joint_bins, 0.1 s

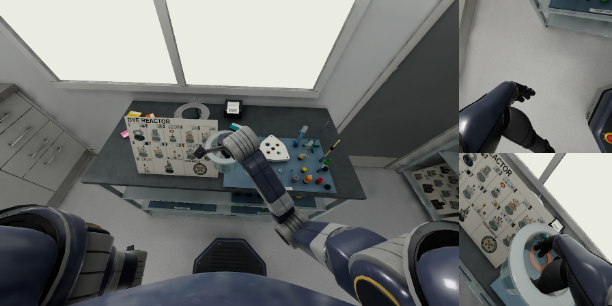R joints -18 27 -24 107 -5 -98 24, 438 31 1049, 0 0 -100, 96 29 0, 55, tips 13 24 125, 24 98 126, 6 90 127, -10 40 66, -22 39 60. L joints 96 17 -1 22 -6 -34 -33, 29 468 573, -38 -44 -81, -38 -72 57, 96, tips 15 12 123, 21 -106 124, 4 -106 125, -13 -107 122, -28 -104 102. Torso joints 700. Base. Camera 105 4 1550, 57 2 -82, 4 -100 0

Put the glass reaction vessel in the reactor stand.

128 128 128 128 128 128 128 255 128 128 128 128 128 128 128 128 128 128 128 128 128 128 128 128 128 128 129 128 128 128 255 128 128 128 128 128 128 128 128 128 128 128 128 128 128 128 128 129 127 131
